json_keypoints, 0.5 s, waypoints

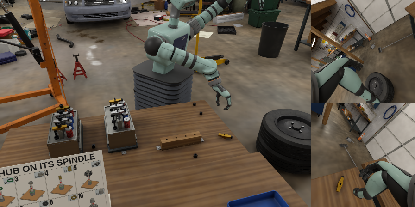R 578 -365 186, 0 0 -100, 97 -23 0, 31, tips 12 18 104, 20 61 105, 5 61 105. L 459 317 536, 0 0 -100, -100 0 0, 81, tips 13 10 103, 18 -89 104, 3 -90 105. Base. Camera 891 -1373 834, -49 69 -53, 82 58 -1
{"right": {"points": [578.5, -364.9, 306.4, 553.6, -358.9, 186.4, 603.2, -370.4, 186.4], "thumb": [12.3, 17.5, 104.0], "index": [20.2, 60.9, 105.3], "middle": [5.5, 61.2, 104.9]}, "left": {"points": [458.3, 316.3, 655.9, 408.3, 316.6, 535.8, 508.9, 316.5, 536.0], "thumb": [12.7, 10.3, 103.3], "index": [17.8, -89.0, 104.3], "middle": [3.5, -89.5, 105.2]}, "base": [0.0, 0.0, 0.000]}

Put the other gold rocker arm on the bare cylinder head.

{"right": {"points": [599.4, -362.4, 230.2, 582.2, -343.5, 110.2, 616.3, -381.4, 110.2], "thumb": [12.5, 17.0, 104.0], "index": [20.1, 61.4, 105.4], "middle": [5.5, 61.1, 105.0]}, "left": {"points": [458.2, 316.4, 656.0, 408.1, 316.5, 535.9, 508.7, 316.4, 536.1]}, "base": [0.0, 0.1, 0.001]}
